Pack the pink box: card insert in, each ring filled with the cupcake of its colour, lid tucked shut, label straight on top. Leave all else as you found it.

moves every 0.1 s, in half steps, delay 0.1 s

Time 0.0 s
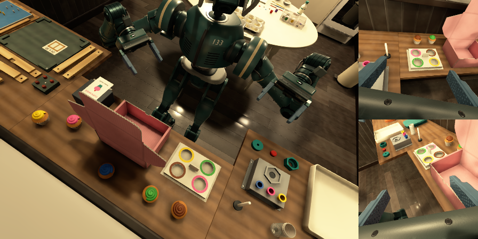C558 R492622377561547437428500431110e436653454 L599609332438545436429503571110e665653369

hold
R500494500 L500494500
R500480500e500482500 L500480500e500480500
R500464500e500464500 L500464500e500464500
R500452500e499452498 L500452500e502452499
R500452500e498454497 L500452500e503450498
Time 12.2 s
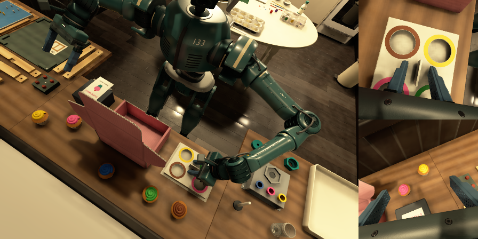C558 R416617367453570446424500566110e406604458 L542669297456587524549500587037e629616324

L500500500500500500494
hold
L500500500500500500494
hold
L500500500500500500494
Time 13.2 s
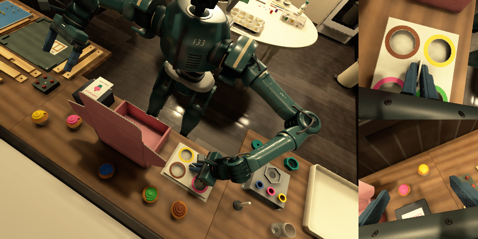C558 R416617367453570446425500566110e406604458 L542669297456587524549500587004e629616324

hold
hold
L500500500500500500497
hold
hold
L500500500500500500504
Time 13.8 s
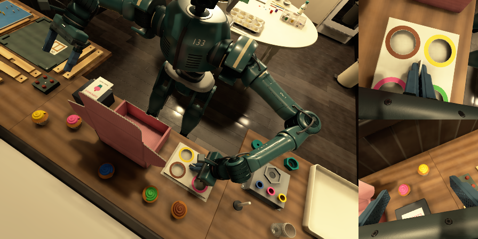C558 R416617367453570446425500566110e406604458 L542669297456587524549500587002e629616324

hold
hold
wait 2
R489514488503500498496 L501478502
R476530475507498496500 L502452503
R459548460511498491494 L502420506
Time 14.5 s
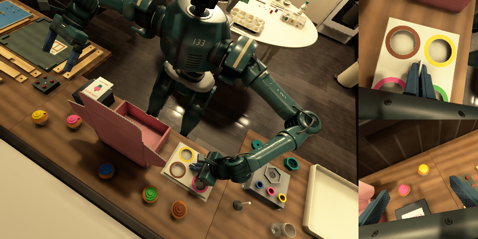C558 R414619365454571447424500565106e406605457 L542666297456587524549500587003e629615325

R450560450514498488500 L501404512
R445568443516496487494 L484400520
R442570442514496488500 L464412529e481478482
R441572441514496488494 L437438539e466480470
R442572442517496489500 L418466547
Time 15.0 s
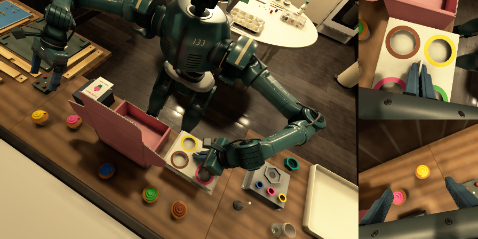C558 R400635352463581455423500563091e404609446 L537643303456587524549500587003e626609322

R446574445517498489494 L407488552
R452574450516498487500 L405494552
R469568468512498489494 L405498552
R484554484507498493500 L405500552
R494530494503498498500 L405502552e417494469
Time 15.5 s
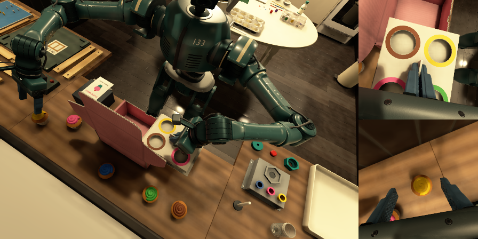C558 R389654341473590466421500562077e405614434 L513640316456587525549500587003e607609312

L406502550e413488474
R500500500 L404504547
L408508542
L423508532
L447508521
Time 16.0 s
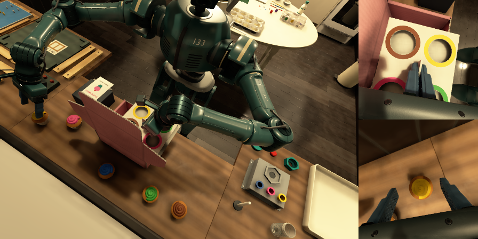C558 R388656340474591467421500561077e405614433 L491641328456587525549500587003e588607307

L472504509
L491502504
hold
hold
hold
R500518500500500500497 L495506489500500500508
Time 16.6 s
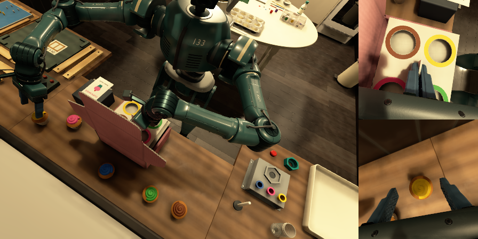C558 R388656340474590466421500561077e405614433 L483642331456586525549500587003e581607307

R500538500500500500496 L488514482
R499554498 L489526483
R499560498500500500497e501512502 L494538492
R500552500500500500500 L499550498
R500538500500500500497 L501562502
